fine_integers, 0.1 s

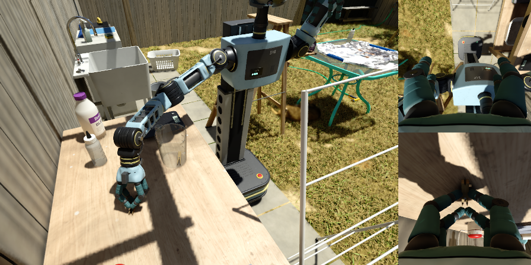R 474 -734 903, 38 -20 -90, 47 89 0, 8, tips 18 -11 131, 19 13 131, -19 7 128, -19 -6 129. L 279 101 1346, 0 0 -100, 0 -100 0, 112, tips 19 66 131, 19 -66 131, -19 -66 131, -19 66 131. Camera 935 -671 1513, -73 29 -62, 38 92 -3
47366,-73438,90321,6473,26223,-1482,784,1822,-1101,13065,1857,1303,13069,-1857,719,12846,-1857,-613,12864,27913,10051,134609,31414,14,-25,11170,1857,6610,13104,1857,-6613,13102,-1857,-6612,13102,-1857,6614,13101

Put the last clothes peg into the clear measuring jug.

47179,-73316,91530,6474,26216,-1492,0,1822,-561,12876,1857,275,12707,-1857,310,12665,-1857,-290,12722,27916,10004,134613,31408,11,-9,11170,1857,6610,13104,1857,-6612,13102,-1857,-6612,13102,-1857,6614,13101
